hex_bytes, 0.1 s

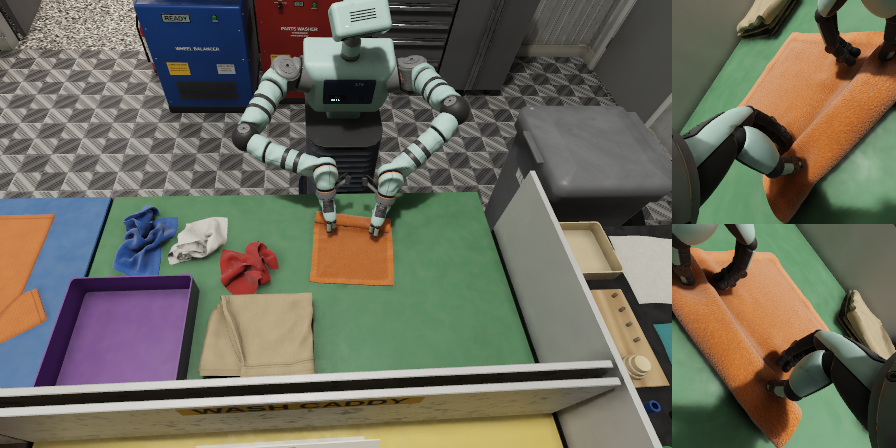R 36 1124 802, 1 98 18, 11 18 -98, 22, tips 13 22 104, 18 57 105, 4 57 105. L 185 1126 791, 1 98 19, 21 -18 96, 24, tips 13 -21 104, 18 -58 105, 3 -58 105. Base. Camera 1953, 4 81 58, 100 -5 0

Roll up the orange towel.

8008008007ED7FE7FFAA08008008008008008008008008007FB8017FB8197FC800AA3800800800800800800800800800800800800
